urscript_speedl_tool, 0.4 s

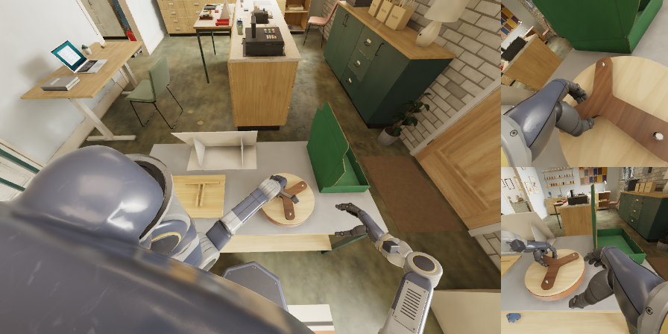R 330 636 202, -64 71 29, 27 -14 95, 88, tips 15 -4 125, 21 98 125, 4 99 125, -12 99 122, -28 98 106. L 139 752 381, 6 100 2, -47 4 -88, 38, tips 15 -23 124, 23 -76 125, 5 -76 125, -10 -43 56, -20 -38 55. Base. Head 32 54. Camera 828, -1 82 58, 100 1 0

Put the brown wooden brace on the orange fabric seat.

speedl(in_tool([0.001, -0.001, 0.000, 0.00, 0.00, 0.00]), a=5) # right
rq_move(23) # right
set_thumb([0.000, 0.000, 0.000]) # right
set_index([0.000, 0.000, 0.000]) # right
set_middle([0.000, 0.000, 0.000]) # right
set_ring([0.000, 0.000, 0.000]) # right
set_little([0.000, 0.000, 0.000]) # right
speedl(in_tool([-0.007, 0.009, 0.012, -0.05, 0.03, 0.00]), a=5) # left
rq_move(195) # left
set_thumb([0.000, 0.000, 0.000]) # left
set_index([0.000, 0.000, 0.000]) # left
set_middle([0.000, 0.000, 0.000]) # left
set_ring([0.000, 0.000, 0.000]) # left
set_little([0.000, 0.000, 0.000]) # left
set_base([0.000, 0.000, 0.000])
set_head([0.00, 0.00])
